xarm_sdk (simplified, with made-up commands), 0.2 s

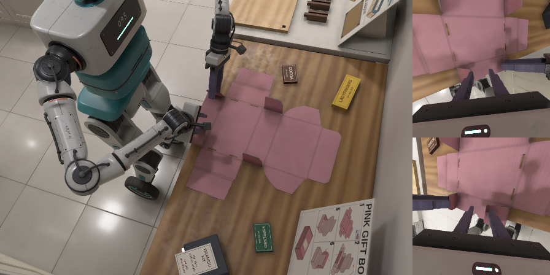R 387 -59 66, 0 53 -85, 0 -85 -53, 46. L 392 67 94, -1 -45 -89, -1 -89 45, 46. Base. Camera 759 -615 1133, -27 41 -87, 92 38 -10
right.set_servo_cartesian([386.6, -59.5, 65.6, -147.9, -0.1, -0.4])
right.set_gripper_position(305)
left.set_servo_cartesian([391.6, 67.4, 94.3, 153.3, 0.0, -0.6])
left.set_gripper_position(305)
base.move(0.0, 0.0, 0.0)

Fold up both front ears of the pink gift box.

right.set_servo_cartesian([388.9, -66.9, 85.2, -151.2, 0.1, -0.4])
left.set_servo_cartesian([405.4, 84.8, 119.5, 156.4, 4.6, 4.6])
